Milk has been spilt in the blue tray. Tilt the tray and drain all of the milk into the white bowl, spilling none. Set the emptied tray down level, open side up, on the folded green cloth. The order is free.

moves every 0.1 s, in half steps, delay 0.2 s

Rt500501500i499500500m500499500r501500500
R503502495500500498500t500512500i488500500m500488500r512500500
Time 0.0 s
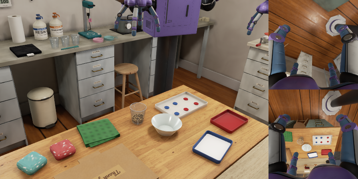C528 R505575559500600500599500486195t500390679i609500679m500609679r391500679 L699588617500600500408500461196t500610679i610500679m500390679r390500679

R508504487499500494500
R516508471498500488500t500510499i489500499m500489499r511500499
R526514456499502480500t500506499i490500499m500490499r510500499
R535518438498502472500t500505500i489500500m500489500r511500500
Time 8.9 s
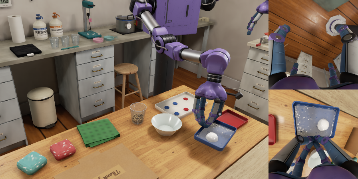C528 R581650458489593466402484488002t500491678i509502680m497513676r487502676 L699588617500600500408500461196t500610679i610500679m500390679r390500679

hold
Ri461500468r523494484
Rm508474482
Rr523494485
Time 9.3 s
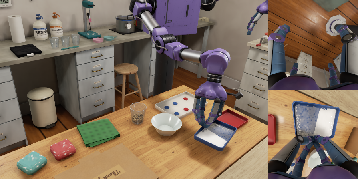C528 R581650458489593466402484488002t500491678i509502680m497513676r487502676 L699588617500600500408500461196t500610679i610500679m500390679r390500679

hold
Ri460500467
Rm509474482
Rr522493485
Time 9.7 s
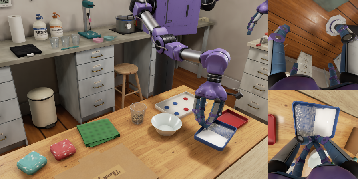C528 R581650458489593466402484488002t500491678i509502680m497513676r487502676 L699588617500600500408500461196t500610679i610500679m500390679r390500679

hold
R498498500
R492498499498496498500i460501466r522493486
R482498499498490498500
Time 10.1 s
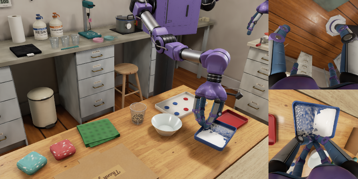C528 R581650458489593466402484488002t500491678i509502680m497513676r487502676 L699588617500600500408500461196t500610679i610500679m500390679r390500679

R469498496498486500500i459501466m510474482r521493486
R457496494498480500500
R448496493498474500500i459501465
R444496492498472500500m510475482
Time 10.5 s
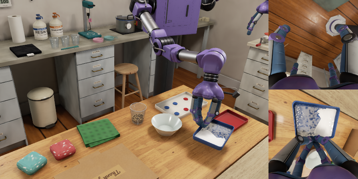C528 R578650458491593464403484482002t500491678i509502680m497513676r487502676 L699588617500600500408500461196t500610679i610500679m500390679r390500679

R442496490498470500500r521492487
R438496489496468501500r520492487
R438496489496466501500m511475482
R440496489498468500500i458501464
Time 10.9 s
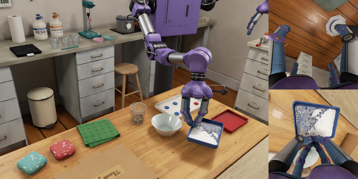C528 R567649456498593462409483463002t500491678i509502680m497513676r487502676 L699588617500600500408500461196t500610679i610500679m500390679r390500679

R439498487498468502500
R439498487498468500500i458502464m511475483
R437498487498468500500r519491488
R439498485498468500500i458502463m512475483
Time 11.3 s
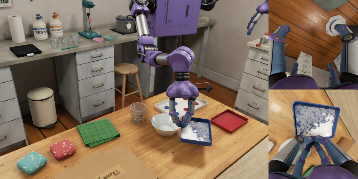C528 R554648454507592461421481442002t500491678i509502680m497513676r487502676 L699588617500600500408500461196t500610679i610500679m500390679r390500679

R441498484496466503500
R441496486494466503500
R441498486492468503500i457502463
R443500486494470501500m512476483r518491489
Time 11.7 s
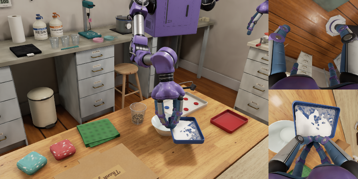C528 R541648451515591462437479425002t500491678i509502680m497513676r487502676 L699588617500600500408500461196t500610679i610500679m500390679r390500679

R448500488494470501500i457502462
R454500489494472501500m513476483
R460500490496476501500
R468500491498480500500
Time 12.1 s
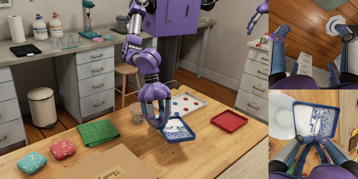C528 R530648448522590462457474414002t500491678i508502680m497513676r487502676 L699588617500600500408500461196t500610679i610500679m500390679r390500679

R479500493500486498500
R487500496i457502461r517490489
R496498499500498500500
Ri456503461r517490490
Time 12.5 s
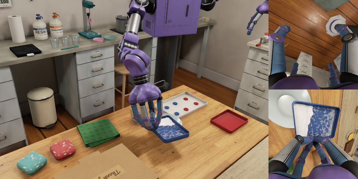C528 R523648447528589464470472409002t500491678i508502680m497513676r487502676 L699588617500600500408500461196t500610679i610500679m500390679r390500679

Rm514476484
hold
hold
R500500500i456503460r516490490
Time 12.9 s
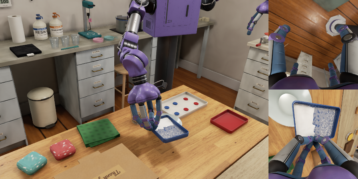C528 R522648446528589464471472408002t500491678i508502680m497513677r487502676 L699588617500600500408500461196t500610679i610500679m500390679r390500679

Rm514477484
Rm515477484
hold
hold
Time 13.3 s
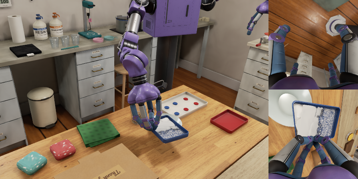C528 R522648446528589464471472408002t500491678i508502680m497513677r487502676 L699588617500600500408500461196t500610679i610500679m500390679r390500679

Rr515489491
hold
hold
hold
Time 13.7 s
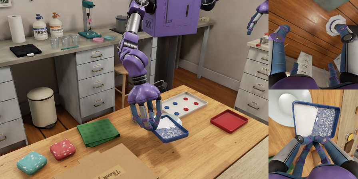C528 R522648446528589464471472408002t500491678i508502680m497513677r486502676 L699588617500600500408500461196t500610679i610500679m500390679r390500679

Rm516477484
hold
R498498500498500500500
R498496502494500501500
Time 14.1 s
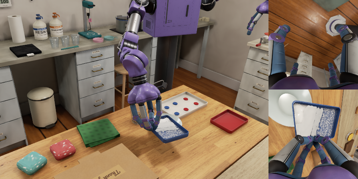C528 R522648446528589464471472408002t500491678i508502680m497513677r486501676 L699588617500600500408500461196t500610679i610500679m500390679r390500679

R499494504490502501500
R501492506488502502500
R501494506488502502500r514489491
R501494506488502502500
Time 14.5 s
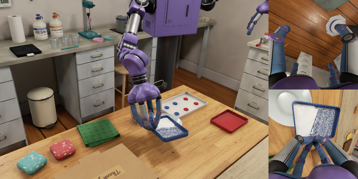C528 R522647447527588461471468410002t500491678i508502680m498513677r486501676 L699588617500600500408500461196t500610679i610500679m500390679r390500679

R501492506490502501500
R499492506490502501500
R499494506490500501500r514488492
R501494504490500501500
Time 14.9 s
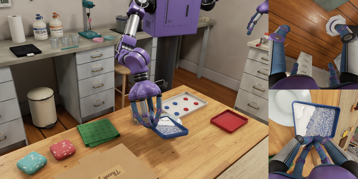C528 R522646448524585453470460413002t500491678i508502680m498513677r486501676 L699588617500600500408500461196t500610679i610500679m500390679r390500679

R501494504490500499500
R501494504490502499500m515478484
R499496506490502501500
R499492504490500501500
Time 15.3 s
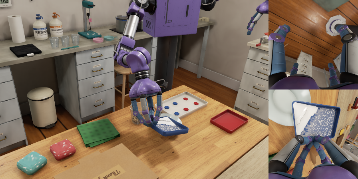C528 R522644448523581447471454416002t500491678i508502680m498513677r486501676 L699588617500600500408500461196t500610679i610500679m500390679r390500679

R499494506490500499500
R499492506490502499500
R501494506490502501500
R501492506488500502500
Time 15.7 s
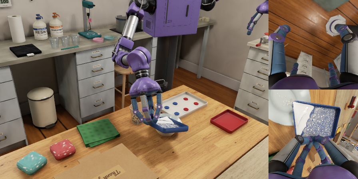C528 R522643449522577441470447420002t500491678i508502680m497513677r486501676 L699588617500600500408500461196t500610679i610500679m500390679r390500679

R501494506490500499500
R499492506490500499500
R501494506490502501500
R501494506490502501500
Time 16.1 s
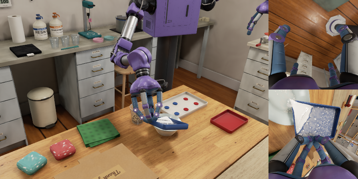C528 R522642450520573435470441425002t500491678i508502680m498513677r486501676 L699588617500600500408500461196t500610679i610500679m500390679r390500679

R501494506490500501500
R499494506488500500500
R499494508488502502500
R499494508488502502500
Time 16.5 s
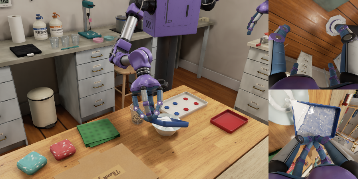C528 R522640451519568429471435430002t500491678i508502680m498513677r486501676 L699588617500600500408500461196t500610679i610500679m500390679r390500679

R501494508488502500500
R499494508488500500500
R499494510488500502500
R501492510486502502500
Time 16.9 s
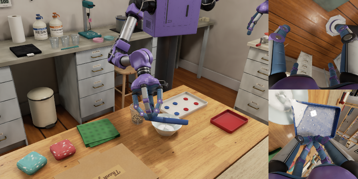C528 R522639453517562423471429436002t500491678i508502680m498513677r486501676 L699588617500600500408500461196t500610679i610500679m500390679r390500679

R502494512486502502500
R502492512484502502500
R502492512482502503500
R502492514482502503500
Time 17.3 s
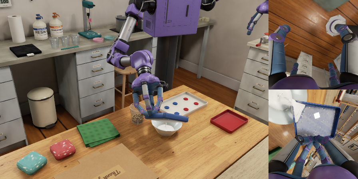C528 R522637455515555418472423443002t500491678i508502680m498513677r486501676 L699588617500600500408500461196t500610679i610500679m500390679r390500679

R502490516480502503500m515478485
R503490518478502503500
R503490520476502504500
R503490522476502504500
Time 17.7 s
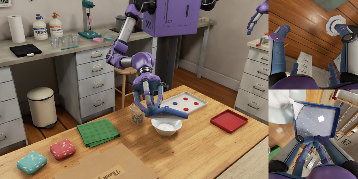C528 R522635457512544411473415454002t500491678i508502680m498513677r486501676 L699588617500600500408500461196t500610679i610500679m500390679r390500679

R504490524474502504500i456502460
R504492524472504504500
R504494526471504506500
R506494527469504507500
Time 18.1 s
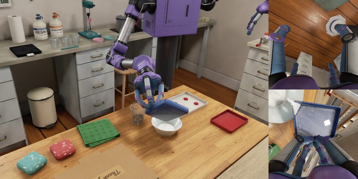C528 R523632461510528405476408470002t500491678i508502680m498513677r486501676 L699588617500600500408500461196t500610679i610500679m500390679r390500679

R506494527469504507500
R506496527471502506500
R506498525474502504500
R505498523476502504500
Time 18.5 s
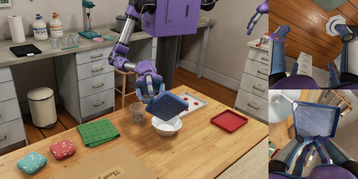C528 R524630467506508400480402491002t500491678i508502680m498513677r486501676 L699588617500600500408500461196t500610679i610500679m500390679r390500679

R505498518479502505500
R502500516482502505500
R502500514486502502500
R504498512486502502500
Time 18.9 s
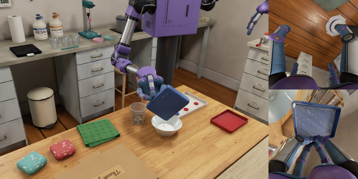C528 R525629472505491401484402508002t500491678i508502680m498513677r486501676 L699588617500600500408500461196t500610679i610500679m500390679r390500679

R503500508488502504500
R503502508492502503500
R501500508492500501500
R501500506492500501500
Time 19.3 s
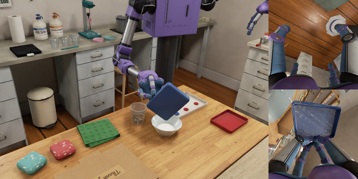C528 R526629474504482402487402517002t500491678i508502680m498513677r486501676 L699588617500600500408500461196t500610679i610500679m500390679r390500679

R501500504
R501498504496500501500
hold
hold
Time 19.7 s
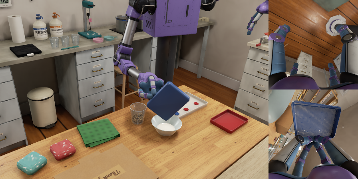C528 R526629476504478402488403521002t500491678i508502680m498513677r486501676 L699588617500600500408500461196t500610679i610500679m500390679r390500679

R502500500
hold
R500500500
Rr514489491
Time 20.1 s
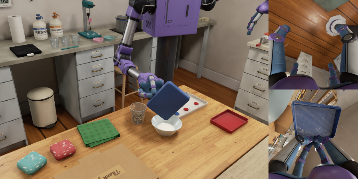C528 R526629476504477403488403522002t500491678i508502680m498513677r486501676 L699588617500600500408500461196t500610679i610500679m500390679r390500679

hold
hold
hold
hold
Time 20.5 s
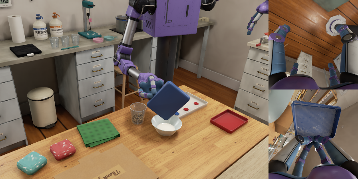C528 R526629476504477403488403522002t500491678i508502680m498513677r486501676 L699588617500600500408500461196t500610679i610500679m500390679r390500679

hold
hold
hold
hold
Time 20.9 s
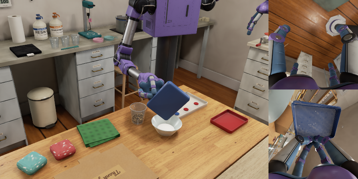C528 R526629476504477403488403522002t500491678i508502680m498513677r486501676 L699588617500600500408500461196t500610679i610500679m500390679r390500679

hold
hold
R500500502498502500500
R500500502496502501500
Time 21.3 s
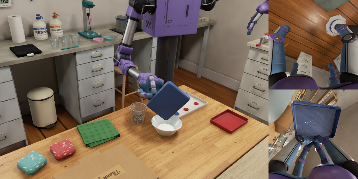C528 R526629476504477403488403522002t500491678i508502680m498513677r486501676 L699588617500600500408500461196t500610679i610500679m500390679r390500679

R502500502494502501500
R500500502494504501500
R500500502494504499500
R500500502496504499500
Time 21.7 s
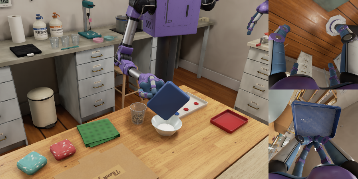C528 R526629476503475403489404525002t500491678i508502680m498513677r486501676 L699588617500600500408500461196t500610679i610500679m500390679r390500679

R502500502496502501500
R503500504494502501500
R501500504
R501500504496500501500
